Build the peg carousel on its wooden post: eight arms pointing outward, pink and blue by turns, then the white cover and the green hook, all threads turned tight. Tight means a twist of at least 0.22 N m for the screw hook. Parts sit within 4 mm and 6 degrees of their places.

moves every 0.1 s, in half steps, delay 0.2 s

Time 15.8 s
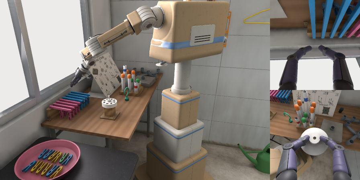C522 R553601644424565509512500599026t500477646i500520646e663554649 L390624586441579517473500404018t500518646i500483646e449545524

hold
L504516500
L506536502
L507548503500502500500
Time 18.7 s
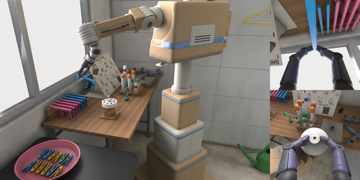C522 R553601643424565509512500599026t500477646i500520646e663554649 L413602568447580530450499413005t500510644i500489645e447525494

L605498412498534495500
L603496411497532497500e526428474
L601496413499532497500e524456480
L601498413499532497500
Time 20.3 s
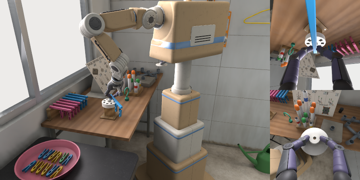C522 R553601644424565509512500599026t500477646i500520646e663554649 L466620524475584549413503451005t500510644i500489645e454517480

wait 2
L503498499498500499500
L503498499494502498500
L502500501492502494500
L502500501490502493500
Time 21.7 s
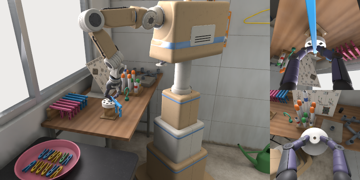C522 R553601644424565509512500599027t500477646i500521647e663554649 L466622523482590540412503453004t500510644i500489645e454511480

L503506499
L503506499
L503508499
L503508499
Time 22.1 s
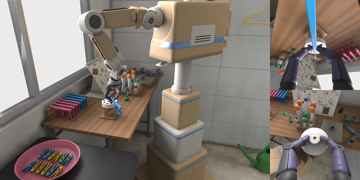C522 R553601644424565509512500599027t500478646i500521647e663554649 L466624523482590540412503453004t500510644i500489645e454513480

L503508499
L503506499
L503504499
hold
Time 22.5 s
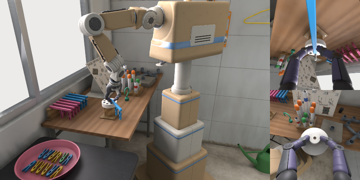C522 R553601644424565509512500599027t500478646i500521647e663554649 L466626523482590540412504453004t500510644i500489645e453515480

L503498499
hold
hold
L503504499
L503510499t500477487i500536476
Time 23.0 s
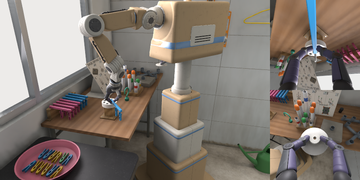C522 R553601644424565509512500599027t500478646i500521647e663554649 L466627523482590540412504453004t500510644i500489645e453516481

L503510499t500492496i500514494
L503508499t500501500i500499500
Lt500503500i500497500
L502500501t500503500i500497500
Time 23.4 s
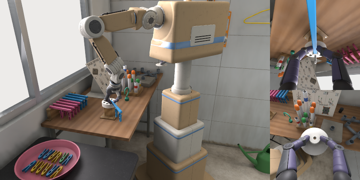C522 R553601644424565509512500599027t500478646i500521647e663554649 L466629523482590540412504453005t500511645i500489646e453518481

Ri500489496
L502494501
L501472498499502502500t500502500i500498500
L497446501498504504500t500502501i500497501
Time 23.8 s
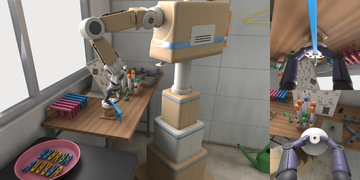C522 R553601643424565509512500599027t500477646i500521647e663554649 L466630524482590540412503453012t500515645i500486646e453519481

L489422511500502504500t500503501
L472410525500498504500
L444426545501488503500i500499500
L419458561501478503500
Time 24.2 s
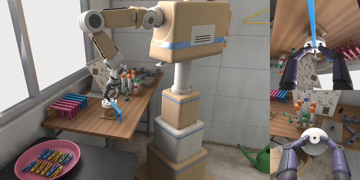C522 R553601643424565509512500599026t500477646i500520647e663554649 L465620524481590540411501454017t500517646i500483646e454510480

L399480572503468503500
L391492577504464502500
L389496581504462502500
L389494581501462503500
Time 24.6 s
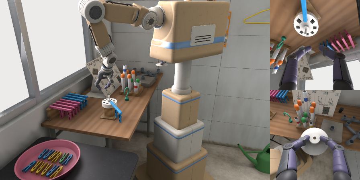C522 R553601644424565509512500599026t500477646i500520647e663554649 L448610536473589537418500442019t500518646i500482647e455500480

L388494583501462503500
L389496581501462503500
L392498580500462504500
L394500581500462504500e476580601
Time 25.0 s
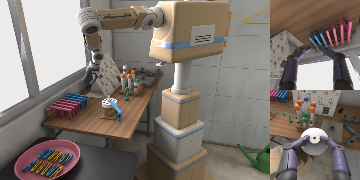C522 R553601644424565509512500599026t500477646i500520647e663554649 L424610554463588531437501422019t500518646i500482647e450515486

L399508579500464504500e482566614
L408522572500468504500
L434552552498478504500
L458574532498486504500
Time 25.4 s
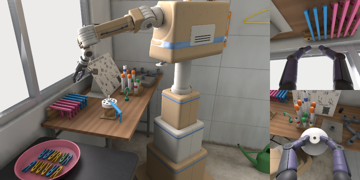C522 R553601644424565509512500599026t500477646i500520647e663554649 L399610571454587520461501408019t500518646i500482647e445531506

L478574515498492504500
L495552502
L501530498
L503510497
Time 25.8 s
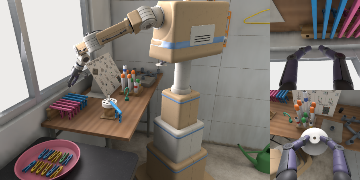C522 R553601644424565509512500599026t500477646i500520647e663554649 L388623579452586514473500404019t500518646i500482647e447541523

hold
L503498499
hold
hold
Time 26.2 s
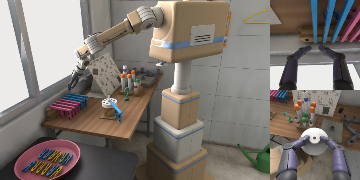C522 R553601644424565509512500599026t500477646i500520647e663554649 L388628579451586514473500404019t500518646i500482647e448543524

L503514497
L502530496502500501500
L503536497
L503534497
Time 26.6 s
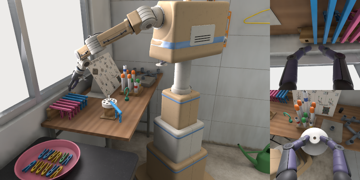C522 R553601644424565509512500599026t500477646i500520647e663554649 L388630579451586514472500404019t500518646i500482647e448544525

L503526497
L504520500t500496500i500505500
L503510499
Lt500496500i500505500
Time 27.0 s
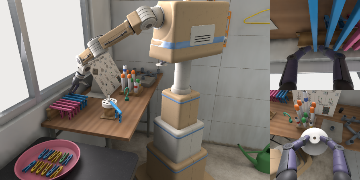C522 R553601644424565509512500599026t500477646i500520647e663554649 L388637579451586514472500404019t500518646i500482647e450548528

Lt500496500i500505500
Lt500501500i500505500
Lt500499500i500501500
Lt500487494i500519490
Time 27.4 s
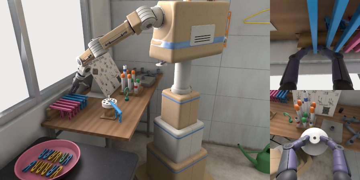C522 R553601644424565509512500599026t500477646i500520647e663554649 L388638579451586514472500404009t500514646i500488647e451548529

Lt500473486i500535477
L503492499t500466478i500544465
L505476498t500468479
L505454498i500544466
